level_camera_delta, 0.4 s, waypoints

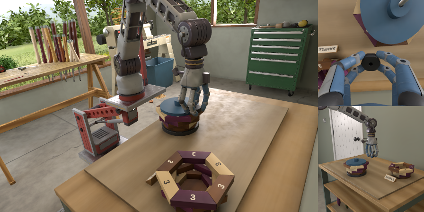R 99 319 623, 0 100 0, 68 0 74, 24, tips 18 -21 146, 18 20 146, -18 21 146, -18 -22 146. Base. Camera 472, -4 43 90, 100 8 0

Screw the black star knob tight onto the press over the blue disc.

R480454552500422500485t500506498i500491497m500488496r500512496 B500500500
